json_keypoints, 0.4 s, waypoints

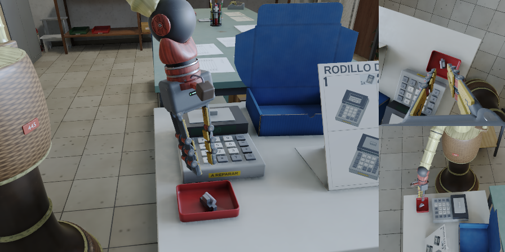R 750 -114 126, 20 -3 -98, -70 -71 -12, 32. Camera 880 -623 489, -26 84 -48, 96 28 -2
{"arm": {"points": [725.8, -109.8, 243.0, 767.6, -95.6, 128.5, 731.6, -132.1, 122.5]}}

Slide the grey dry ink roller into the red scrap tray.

{"arm": {"points": [695.6, -105.3, 282.5, 750.2, -92.3, 173.3, 715.1, -128.9, 163.6]}}
